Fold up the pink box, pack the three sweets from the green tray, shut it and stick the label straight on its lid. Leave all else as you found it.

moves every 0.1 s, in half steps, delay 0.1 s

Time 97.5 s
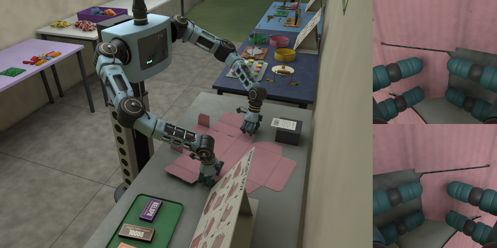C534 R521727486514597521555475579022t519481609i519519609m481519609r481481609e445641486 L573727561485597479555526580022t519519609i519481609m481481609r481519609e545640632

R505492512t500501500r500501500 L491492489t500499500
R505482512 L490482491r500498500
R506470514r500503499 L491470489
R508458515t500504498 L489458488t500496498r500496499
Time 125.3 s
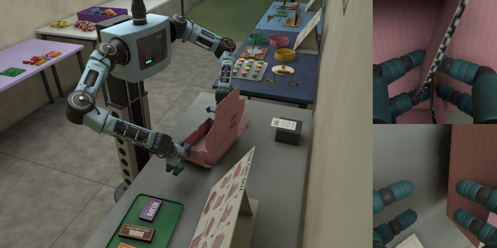C534 R493707493532582548545442568039t519472612i519527612m481528612r481472612e407628474 L539723562500600500557500582000t519497620i519483627m481493616r481507616e547638632

R567496605
R566498603495500503500
R561506597489500506500
R553518582480500514500
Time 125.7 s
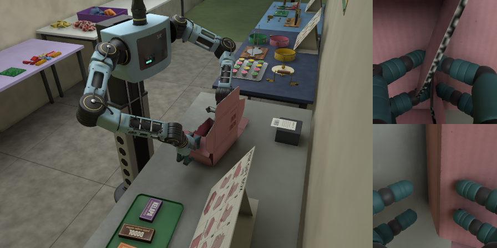C534 R503707509531583546546445569039t519472612i519527612m481528612r481472612e417631474 L539723562500600500557500582000t519497620i519483627m481493616r481507616e547638632

R540530563469500520500e593506513
R525538541462500525500e593500516
R515544522458500526500
R508544510455500527500
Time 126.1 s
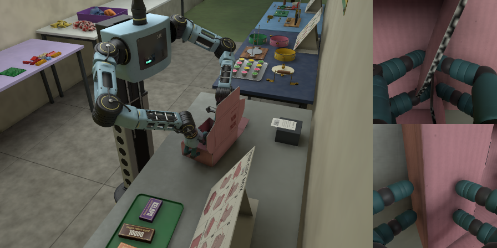C534 R508712517520593531552463577039t519472612i519527611m481527612r481472612e431632476 L539723562500600500557500582000t519497620i519483627m481493616r481507616e546638632

R503544503455500527500i500501501
R501544501455500529500
R501542499456500528500
R501532499469500520500
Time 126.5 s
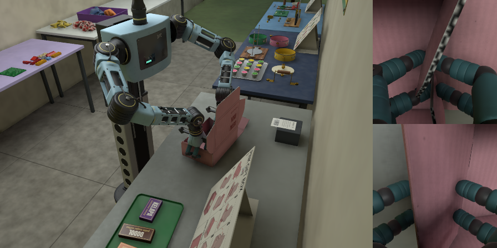C534 R508719517505600508555491583039t519472612i519527612m481528612r481472612e443633481 L539722562500600500557500582000t519497620i519483627m481493616r481507616e546638632

hold
hold
R499504499496500502500
hold
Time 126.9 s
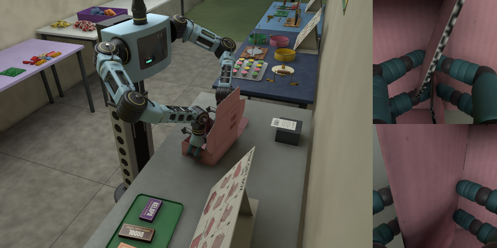C534 R508721517500600500555500583039t519472612i519527612m481528612r481472612e447634484 L539722562500600499557500582000t519497620i519483627m481493616r481507616e546638632

hold
hold
R497502497t500503497r500503497 L499512501
R496504496 L499508501
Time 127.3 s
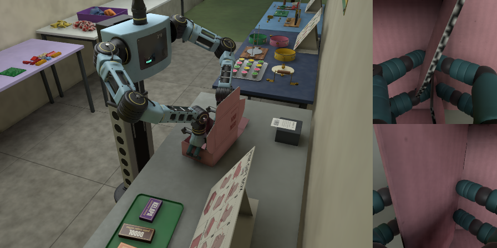C534 R508721517500600499555501583038t519473611i519527612m481528612r481473612e448634484 L539722562500600499557500582000t519497620i519483627m481493616r481507616e546638632

R494506495t500503498 L499504501
R495508493499500501500t500504499r500504499 L499500501
R495506493t500505500r500505500
R494506495t500505500r500505500
